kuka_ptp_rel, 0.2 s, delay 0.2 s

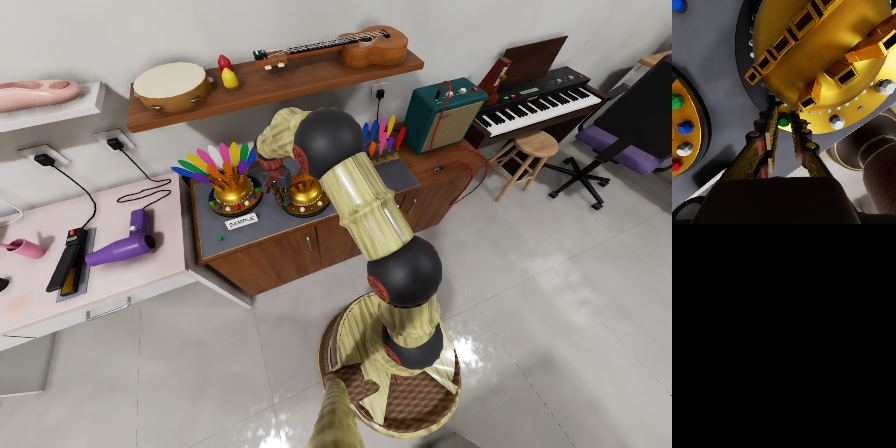R joints -19 26 26 78 0 50 52, 638 212 56, -1 0 -100, -55 -84 0, 17. Torso joints 33. Base. Camera 41 173 809, 49 -15 -86, -29 -96 0

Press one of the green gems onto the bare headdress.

PTP_REL {A1 0.00, A2 0.50, A3 0.13, A4 -0.23, A5 0.00, A6 -0.31, A7 0.00}
GRIP(0.0)
